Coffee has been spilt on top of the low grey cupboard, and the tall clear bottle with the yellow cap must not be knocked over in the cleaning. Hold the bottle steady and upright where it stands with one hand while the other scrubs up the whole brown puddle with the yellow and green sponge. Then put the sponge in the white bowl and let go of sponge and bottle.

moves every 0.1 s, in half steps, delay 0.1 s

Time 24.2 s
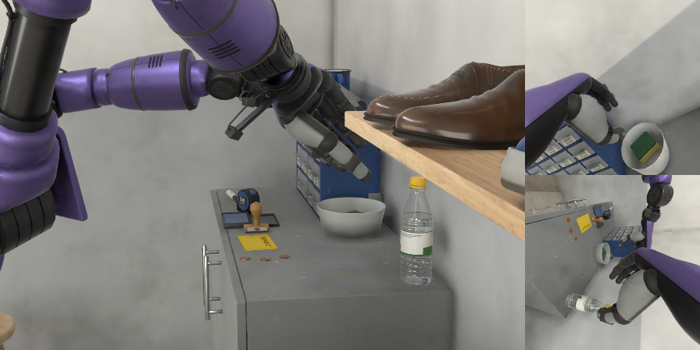C511 R543573636570570512484500599100t526519717i537645719m507645719r478646713l451649691e440471498 L550580734551585512417553481069t526466717i542371719m511370719r483429615l463432604e362547731

hold
hold
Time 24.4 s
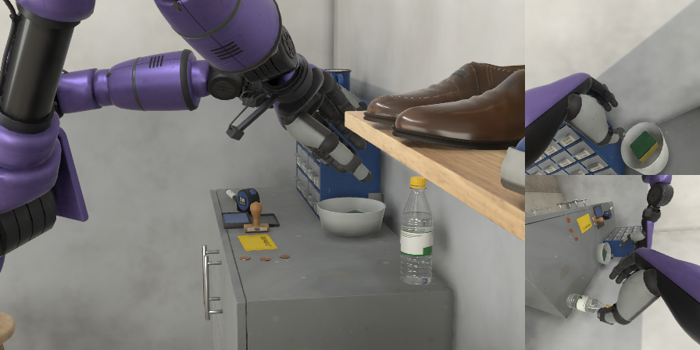C511 R544574636570571511484500599100t526519717i537645719m507645719r478646713l451649691e441472497 L550581735551585511417552481069t526466717i542371719m511370719r483429615l463432604e362547731

hold
R497496497 L494496497
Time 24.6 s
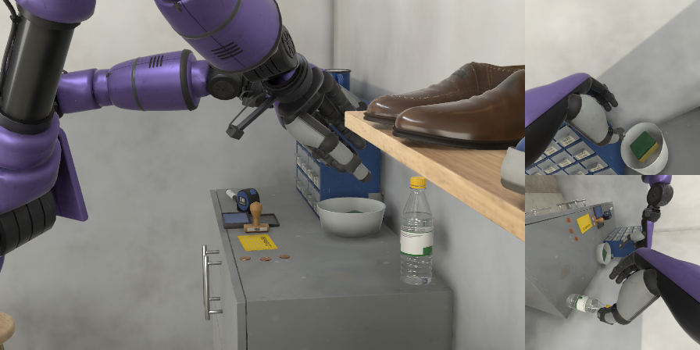C511 R543573636570571512484500599100t526519717i537645719m507645719r478646713l451649691e441472497 L550580734551585511417552481069t526466717i542371719m511370719r483429615l463432604e362547731

R497496497 L494498497
hold
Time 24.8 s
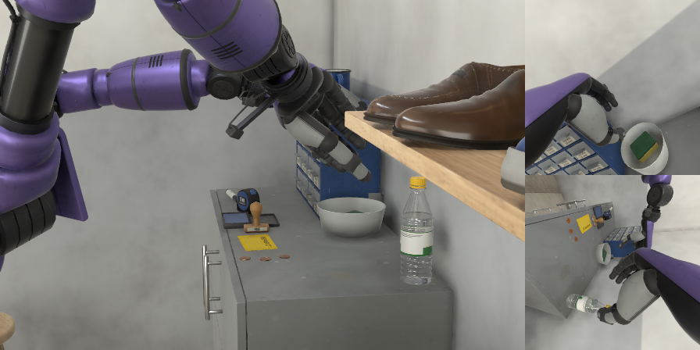C511 R543573636570571512484500599100t526519717i537645719m507645719r478646713l451649691e441472497 L550581735551585511417552481069t526466717i542371719m511370719r483429615l463432604e362547731

hold
hold
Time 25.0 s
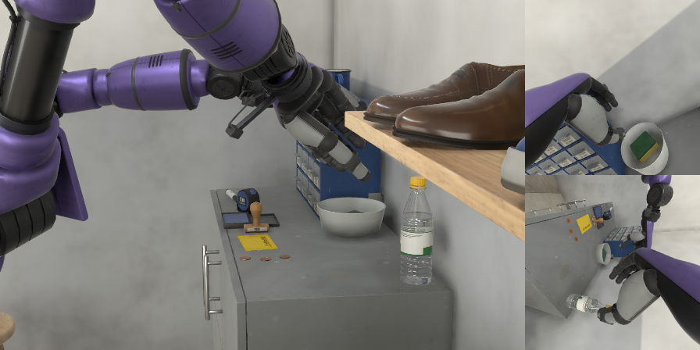C511 R543573636570571512484500599100t526519717i537645719m507645719r478646713l451649691e441472496 L550580734551585511417552481069t526466717i542371719m511370719r483429615l463432604e362547731

R500498497
hold
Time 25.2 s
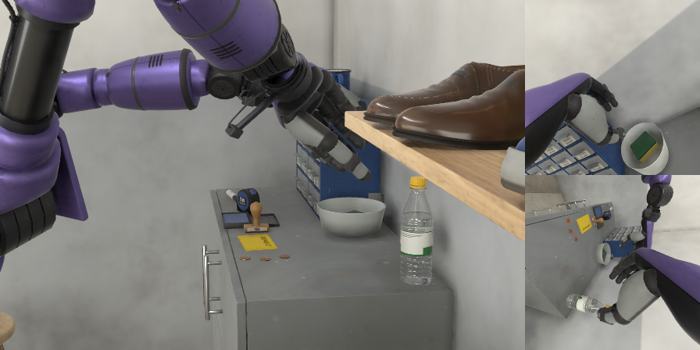C511 R543573636570571512484500599100t526519717i537645719m507645719r478646713l451649691e441472496 L550580735551585511417552481069t526466717i542371719m511370719r483429615l463432604e362547731

hold
hold
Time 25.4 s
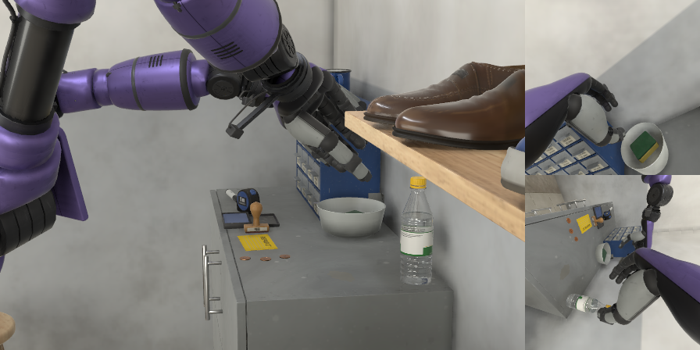C511 R543573636570571512484500599100t526519717i537645719m507645719r478646713l451649691e441472496 L550580734551585511417552481069t526466717i542371719m511370719r483429615l463432604e362547731

hold
hold
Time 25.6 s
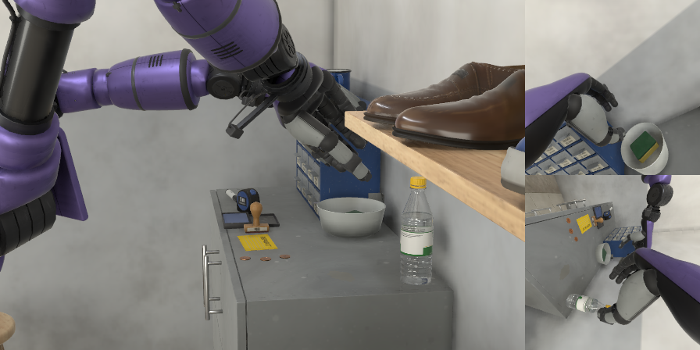C511 R543573636570571512484500599100t526519717i537645719m507645719r478646713l451649691e441472496 L550580735551585511417552481069t526466717i542371719m511370719r483429615l463432604e362547731

hold
hold
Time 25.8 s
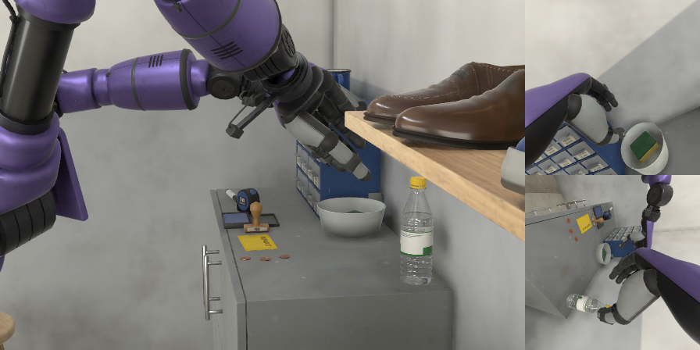C511 R543573636570571512484500599100t526519717i537645719m507645719r478646713l451649691e441472496 L550580734551585511417552481069t526466717i542371719m511370719r483429615l463432604e362547731

hold
hold
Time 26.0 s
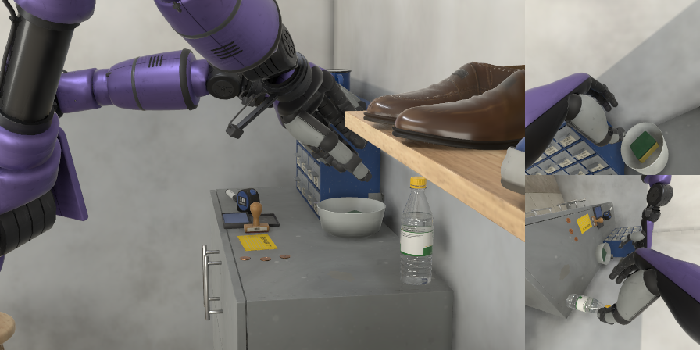C511 R543573636570571512484500599100t526519717i537645719m507645719r478646713l451649691e441472496 L550580735551585511417552481069t526466717i542371719m511370719r483429615l463432604e362547731

hold
hold
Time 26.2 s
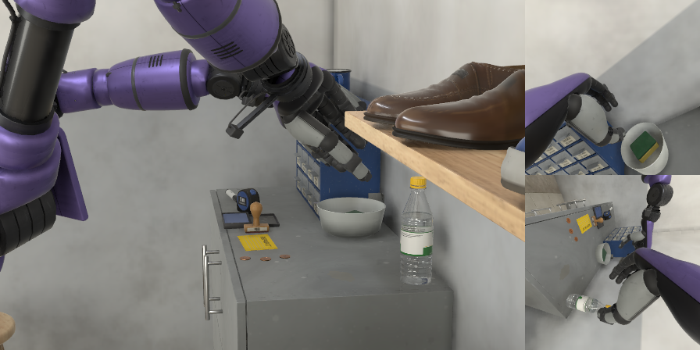C511 R543573636570571512484500599100t526519717i537645719m507645719r478646713l451649691e441472496 L550580734551585511417552481069t526466717i542371719m511370719r483429615l463432604e362547731

hold
hold
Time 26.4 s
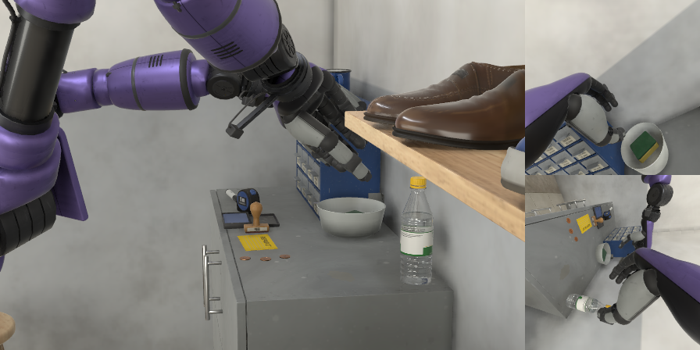C511 R543573636570571512484500599100t526519717i537645719m507645719r478646713l451649691e441472496 L550580734551585511417552481069t526466717i542371719m511370719r483429615l463432604e362547731

done
